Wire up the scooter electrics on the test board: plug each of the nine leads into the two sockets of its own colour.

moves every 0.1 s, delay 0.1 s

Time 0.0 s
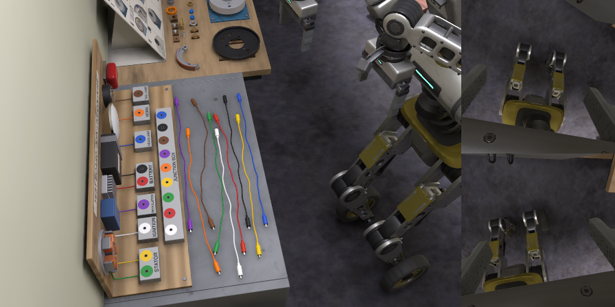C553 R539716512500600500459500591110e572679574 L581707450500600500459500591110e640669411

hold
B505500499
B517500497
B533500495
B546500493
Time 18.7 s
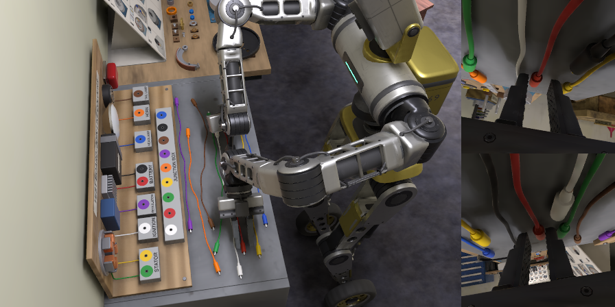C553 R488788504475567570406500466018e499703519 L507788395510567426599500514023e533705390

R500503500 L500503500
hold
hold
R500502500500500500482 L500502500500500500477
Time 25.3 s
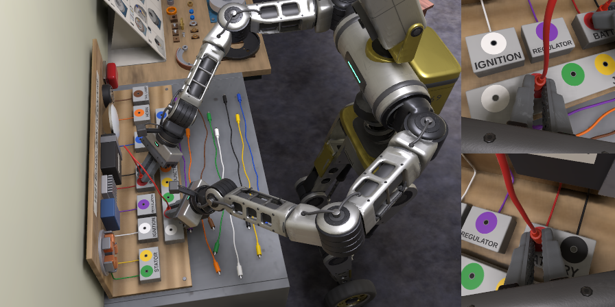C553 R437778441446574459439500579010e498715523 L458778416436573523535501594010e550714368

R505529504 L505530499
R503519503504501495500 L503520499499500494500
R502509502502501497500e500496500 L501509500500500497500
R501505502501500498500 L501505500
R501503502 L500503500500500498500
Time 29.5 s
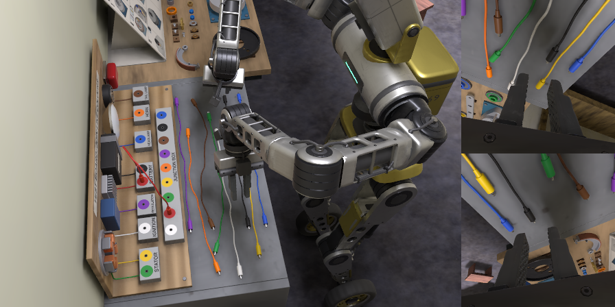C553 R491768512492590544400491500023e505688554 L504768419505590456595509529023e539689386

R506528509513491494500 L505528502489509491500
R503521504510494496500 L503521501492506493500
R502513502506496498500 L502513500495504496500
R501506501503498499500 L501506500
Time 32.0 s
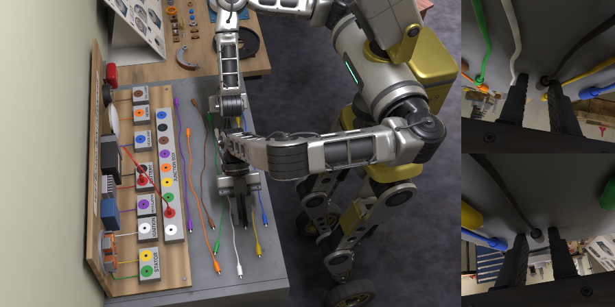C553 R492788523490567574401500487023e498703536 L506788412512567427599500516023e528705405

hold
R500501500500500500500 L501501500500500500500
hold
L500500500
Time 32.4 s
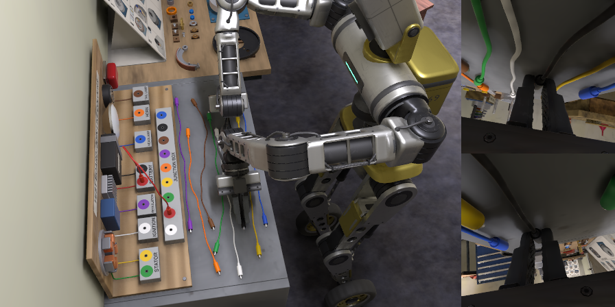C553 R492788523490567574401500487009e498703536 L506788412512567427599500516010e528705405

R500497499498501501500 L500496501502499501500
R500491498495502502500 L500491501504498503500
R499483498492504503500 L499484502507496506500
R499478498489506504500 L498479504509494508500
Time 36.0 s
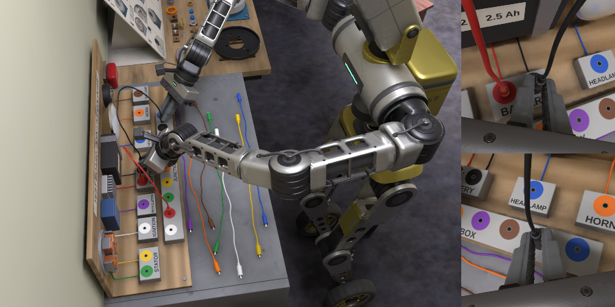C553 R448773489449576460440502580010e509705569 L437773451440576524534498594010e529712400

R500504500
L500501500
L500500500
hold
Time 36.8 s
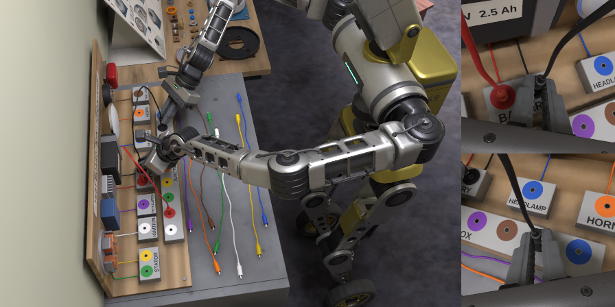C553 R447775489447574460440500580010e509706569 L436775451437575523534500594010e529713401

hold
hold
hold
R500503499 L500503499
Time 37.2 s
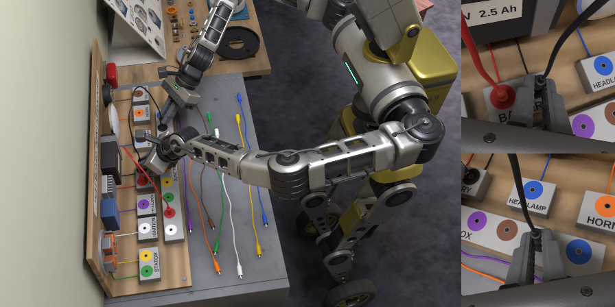C553 R447775489447574460440500580010e509706569 L436775451437575523534500594010e529713401

R500505499 L499506499
R500507500 L499508499
R500509500 L501509500
R502517501502500498500 L503517500499500498500
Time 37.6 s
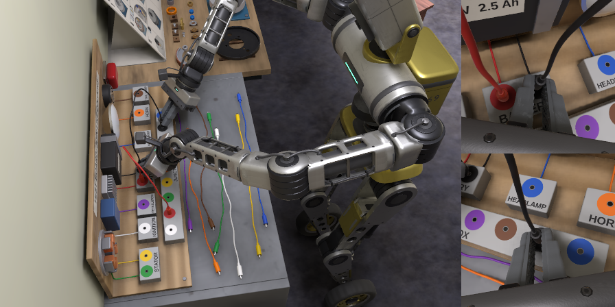C553 R447777488446574460440500580010e508708569 L436776451437574523534500594010e529715401

R503526502503500495500 L503526499498500495500
R505529502504500494500 L504528498498500494500
R505531503 L505531498497500493500
R505532503504500493500 L505532498
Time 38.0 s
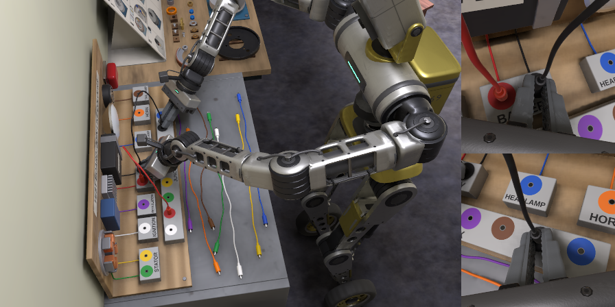C553 R447778488445574460440499580010e508709568 L436778451436574523534500594010e529717402

hold
hold
R505530503 L505530498497500493500
R503520502503499495500 L503520499498500495500
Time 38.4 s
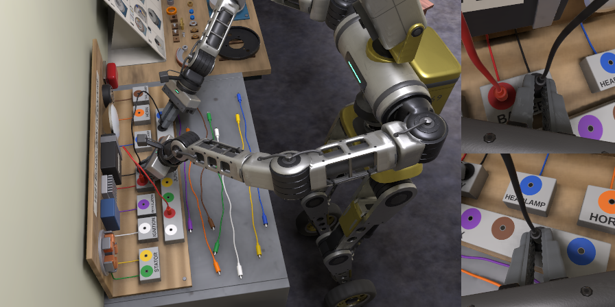C553 R447778488445573460440499580010e508710568 L436778451436573523534500594010e529718403

R502509501501499497500 L502509499499500497500
R501504500501500498500 L501504499499500498500
R501501500 L500501499
R500500500500500499500 L500500499500500499500
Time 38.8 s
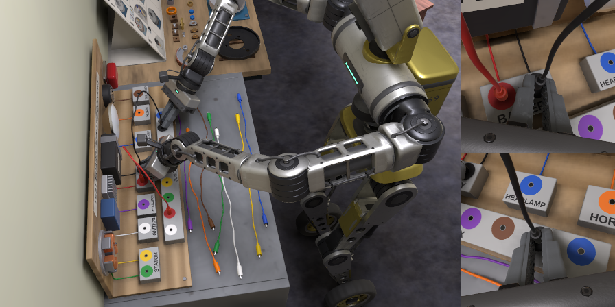C553 R447778488446574460440500580010e508710569 L436778451437574523535500594010e529717401

hold
hold
hold
hold
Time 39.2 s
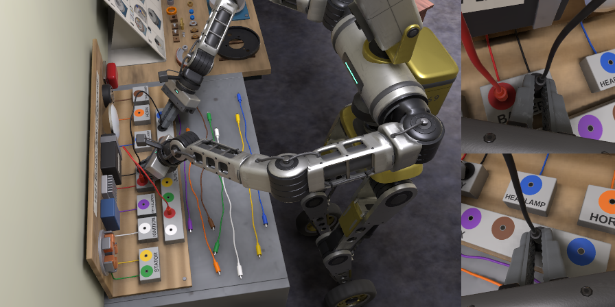C553 R447778488446574459440500580010e508710569 L436778451437574524535499594010e529717401

hold
R501500500501500500510 L500500500499500500510
R501500500501500500509 L500500500499500500509
R500500500500500500500
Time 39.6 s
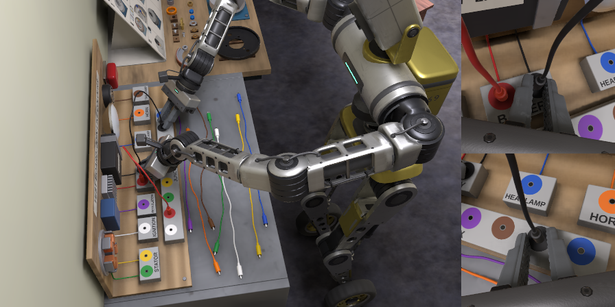C553 R447778488446574460440500580020e508710569 L436778451437574523535500594020e529717401

hold
R500500501 L501500500
R502496502e501494502 L503496499e501494496
R505491504 L506490497e502487492
R509483506501499499500 L513481495500500499500
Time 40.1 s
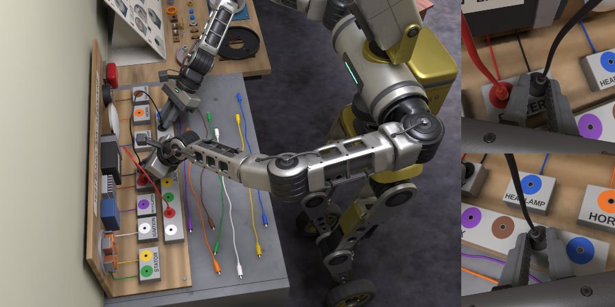C553 R447778489447574460440500580019e508708569 L436778451437574523535500594019e529716400

R511477509502499499500 L521473493499501498500
R512472509504497499500 L527467491497502497500
R513470508506496497500 L531464490495503496500
R512466506508495496500 L534462492494505493500
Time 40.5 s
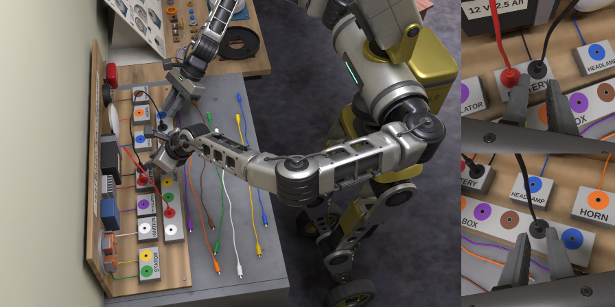C553 R452768492448576461438498578019e512703574 L445766447439576522536501593019e533706391

R511462503510493495500 L535462494493506491500e513468487
R511460501512492495500 L534464494491506490500e512468493
R511461499513492495504 L533468492490507490504e511473495
R513473497514491494500 L531478486490508489500
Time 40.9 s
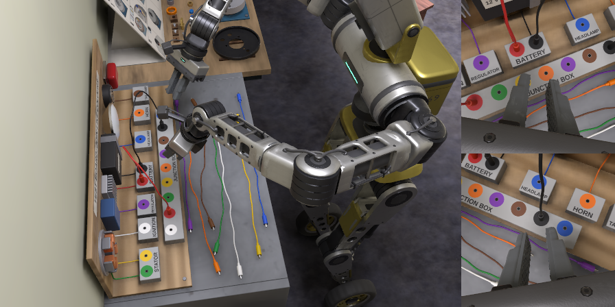C553 R457751494457585468430491571019e514693574 L460750444450585517543507590019e539692385

R515486496514490493500 L527489476490507488500
R516497495515491493500 L524498469489508488500
R517503495515491494500e492486477 L522503466489508488500
R518505494515490494500 L522504465489508488500
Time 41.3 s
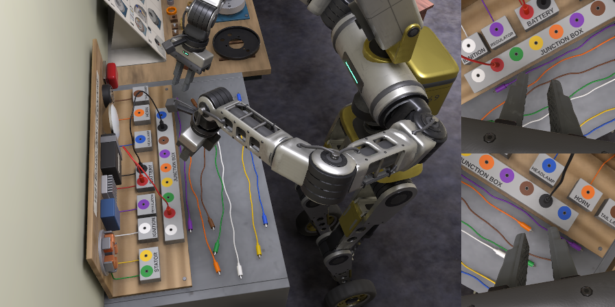C553 R465744492471594485419483556023e511684564 L474744433469595507557513581023e544686380

R517505495515490493500 L522504464489507488500
R515505494515490493500 L521506464488507488500e507496494
R513508494515490494500 L518509465488508488500e505496497
R506514494514491494500 L512513467489508488500
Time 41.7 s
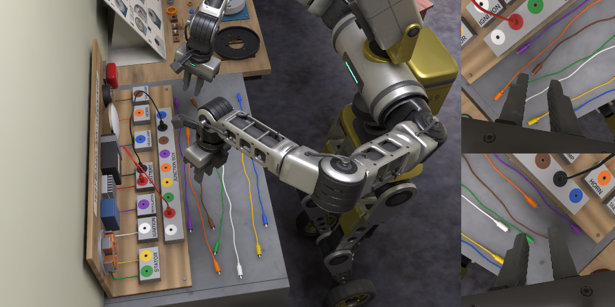C553 R471746490480598501410481540023e508681556 L482746419484599494567515573023e547685377

R499520493514491493500 L507519469489507488500
R493525493515490493500 L502525470489507488500
R490527493515490494500 L499527471489508489500
R489528492515490494500 L499528472489508489500
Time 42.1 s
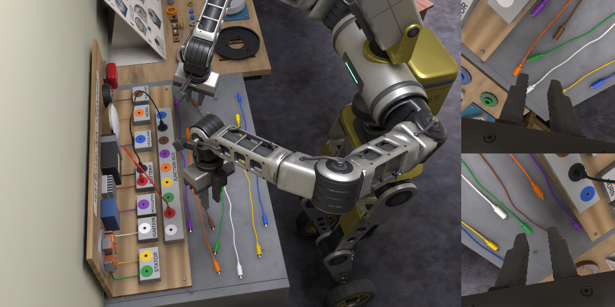C553 R472754487488597521404484522023e503684541 L486754404501598479577513562023e545688378

R489528492515490494500e493518457 L499528472488508489500
R491528493514490494500e496519459 L500528474488508489500
R493528495514491494500 L500529479489507489500
R496529497514491495500 L501529486489507489500
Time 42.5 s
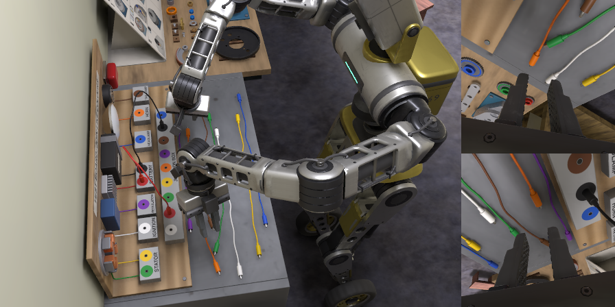C553 R467768484493590544400492502023e500695518 L486768391516590459587507549023e538697384

R498528498513491495500 L502527492490507490500e486516520
R500521499510493496500 L502521496493505493500
R500513499506496498500 L501513498495503496500
R501506499 L501506499
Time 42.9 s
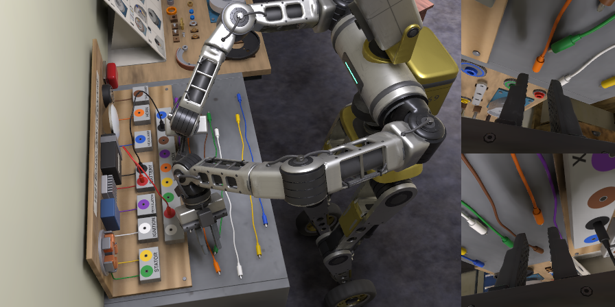C553 R466778483494582557400499490023e501703509 L486778388523582448591501541023e534702390

R500502500501499500500 L500502500
L500500500500500500500
R500500500 L500500500
R500500501 L500500500
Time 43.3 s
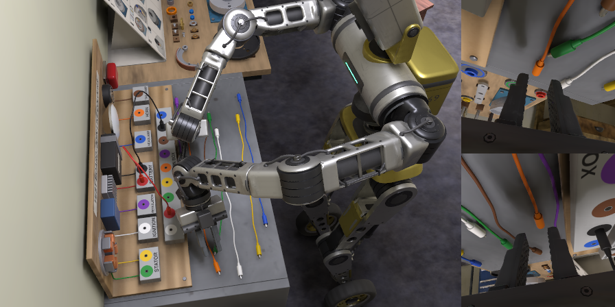C553 R466779483493580560401500488023e501705508 L487779387523580445592500540023e533704391

R499502505503501500500 L502502496497501498500
R498504509507501501500 L503504491493502497500
R498506511510501501500 L504506489490502496500
R498508512511501501500 L505507488490502496500
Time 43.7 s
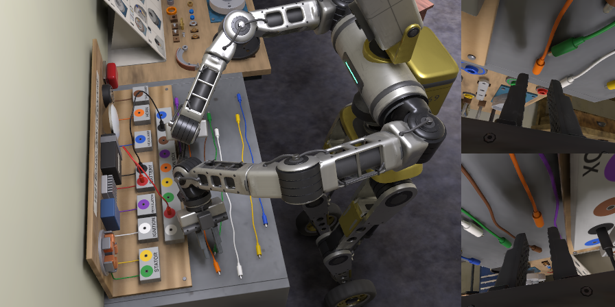C553 R466780485493577564401500489023e502707506 L487780385525577441592500538023e532705392

R499510510509501501500 L504509491492502497500e498513503
R499511506506500501500 L503510494494501498500e498515502
R500511503503500500500 L501512497e499513503
R500511501 L500512499
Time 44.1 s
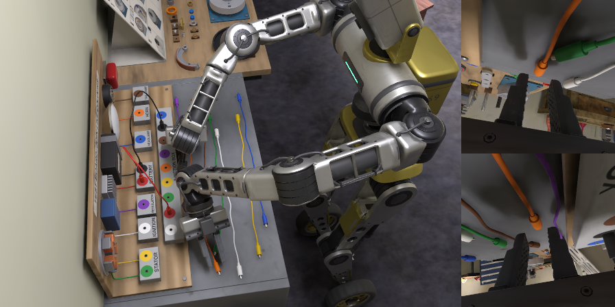C553 R465784489493568573400500490023e503713502 L489784381527568431593500536023e531710394

R500509500 L500509500
R500506500 L500505500
R500503500
L500501500
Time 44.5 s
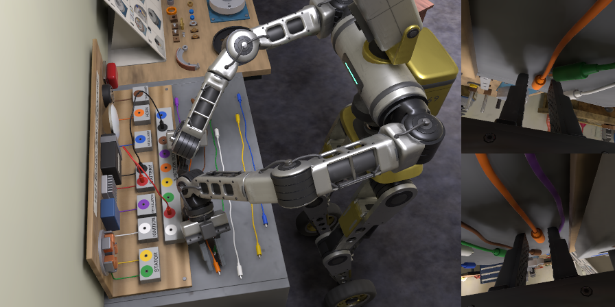C553 R465788489493567574400500490023e504716501 L489788381527567431593500536023e531713395

R500502500500500500500
R500502500500500500477 L500501500500500500477
hold
hold
hold
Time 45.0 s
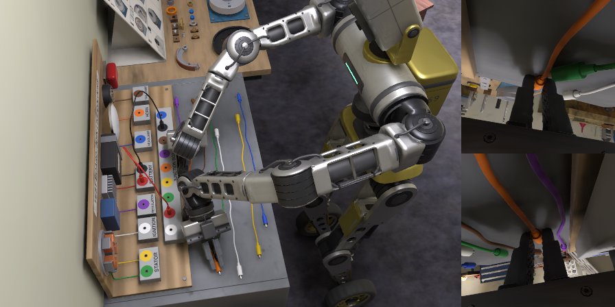C553 R465788489493567574400500490010e504717501 L489788381527567431593500536010e531714395

R499501500
R500497500498501501500 L500497500501500501500
R501492500496502502500 L501492501503499503500
R503484501492504503500 L503484502506496506500
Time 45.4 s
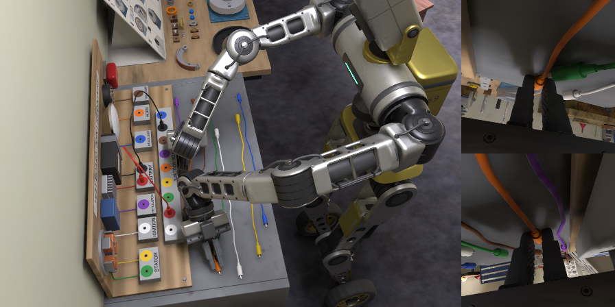C553 R465788489493568573400499491010e503716502 L489788381526568431593500536010e531713394

R505479502489506505500 L504479504508495508500
R506479503487507506500 L505478507510494510500
R507480504486508506500 L505480511511493511500
R506482506485508506500 L502482515512493511500
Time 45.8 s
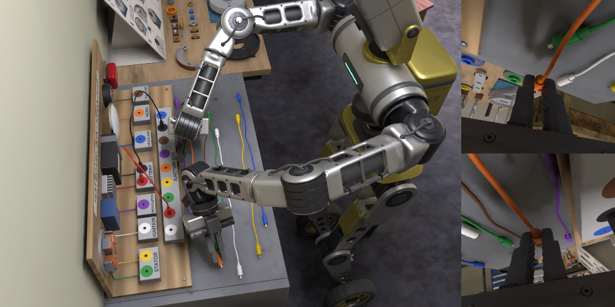C553 R467780490493578563400491499010e500704513 L491780383522578441590507543010e536704385

R504484510485508506500 L500484519512493511500
R502486515485508506500 L498486523511493511500e510488489
R501488518485508506500 L497488527511493511500e507489493
R500489519485508506500e507492549 L495488529512494511500
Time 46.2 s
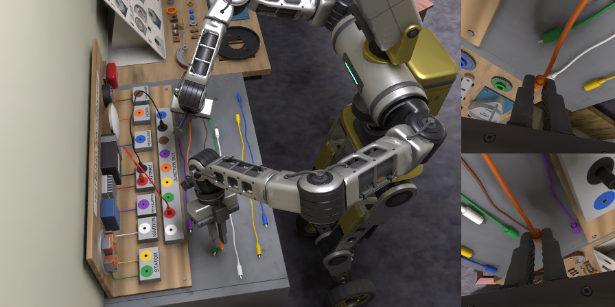C553 R469772494491589544402483514010e499695531 L491772392512590458583514554010e542698378

R500489519485508506500 L495489529512494511500
R500489519485509507500 L495489529512493511500
R500488519485509506500 L495489529512493511500
R498489519486508505500 L493490530512493511500
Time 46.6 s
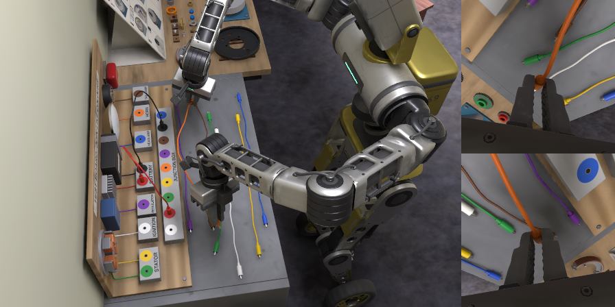C553 R469767504485597521408479534010e506692558 L489766406498597478573517566010e545696374

R496491519486509505500 L490490531512492510500
R494491518485509504500 L488491532512492509500e498500502
R493492518485509503500 L487492533513492508500e497498504
R493492518485510503500 L487492534513492508500
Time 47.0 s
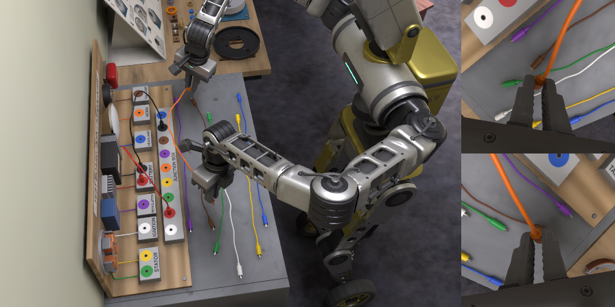C553 R467763511481598503414482548010e512693571 L485763418486599492563515576010e545696375

R493492518485510503500 L486492533513492509500
R492492517485510503500 L486493534513492508500
R491494516485510503500 L485493536513492508500
R488497513486510502500 L482496536512492507500
